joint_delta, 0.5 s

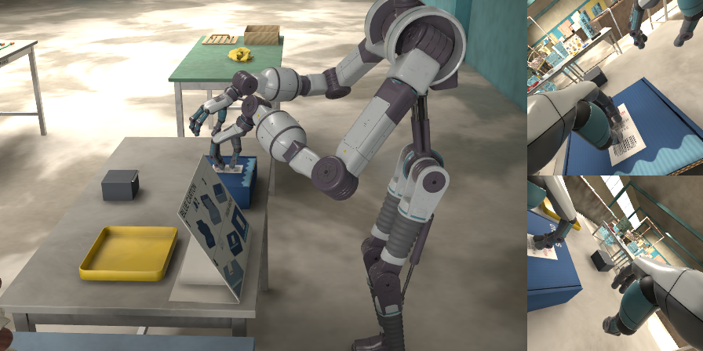R joints 32 46 -30 104 43 -45 -5, 728 -268 158, 37 -3 -93, 77 57 29, 66, tips 22 15 153, 34 101 155, 9 101 154. L joints 42 19 -53 105 11 -86 50, 637 -51 104, 0 0 -100, -100 10 -1, 14, tips 21 -39 153, 33 -74 154, 9 -73 154. Torso joints 564. Base. Camera 523 2048 942, -1 -92 -39, -100 2 -1

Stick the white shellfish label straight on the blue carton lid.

R500500500499500500500499t500500500i500499500m500500500 L499500498498495503502486t503472490i497517495m500514494 B500500500
